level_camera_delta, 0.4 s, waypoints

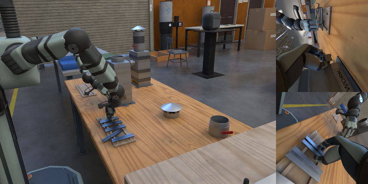R -162 498 977, 0 100 0, -43 0 90, 23, tips 12 20 104, 20 55 105, 5 56 105, -9 34 55. L -167 465 1171, 67 72 19, -42 15 90, 5, tips 13 -29 103, 20 -46 106, 6 -47 105, -9 -36 47. Base. Camera 521, -1 34 94, 100 4 0

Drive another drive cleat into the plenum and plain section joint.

R500500500500500500483t502522494i499490497m500492497r500500496 L491476495500500500512t500505501i500492500m500494500r501502507 B500500500
